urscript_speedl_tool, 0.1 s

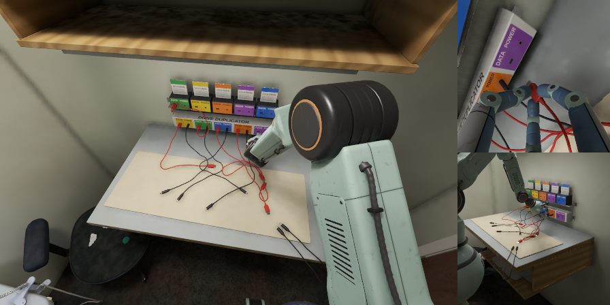R 129 629 574, 14 66 74, -9 75 -65, 12, tips 0 -13 146, 13 7 147, -13 7 147. Base. Head 8 50. Camera 1555, 0 77 64, 100 0 0

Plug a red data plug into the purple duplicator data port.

speedl(in_tool([-0.017, -0.084, 0.141, 0.00, 0.00, 0.00]), a=5)
rq_move(230)
set_thumb([0.000, 0.000, 0.000])
set_index([0.000, 0.000, -0.010])
set_middle([0.000, -0.001, -0.010])
set_base([0.000, 0.000, 0.00])
set_head([0.00, 0.00])
